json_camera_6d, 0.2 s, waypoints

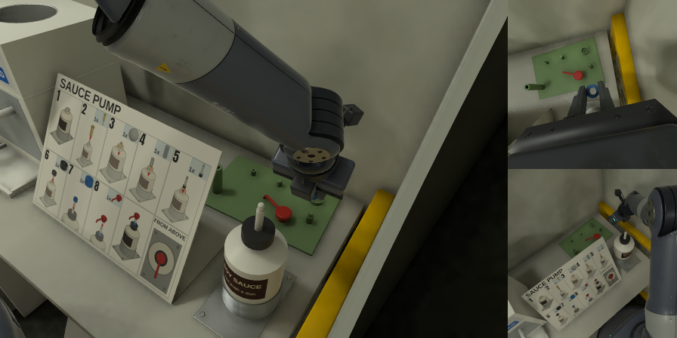R 102 34 595, 16 37 91, 88 36 -30, 23. Base. Camera 613, 7 -75 -66
{"arm": {"position": [0.102, 0.034, 0.595], "rotation": [0.440, -0.856, 0.271, 0.883, 0.357, -0.305], "gripper": 0.023}, "base": [0.000, 0.000, 0.000]}

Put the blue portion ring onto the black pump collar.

{"arm": {"position": [0.078, 0.024, 0.541], "rotation": [0.486, -0.836, 0.254, 0.853, 0.391, -0.346], "gripper": 0.019}, "base": [0.000, 0.000, 0.000]}
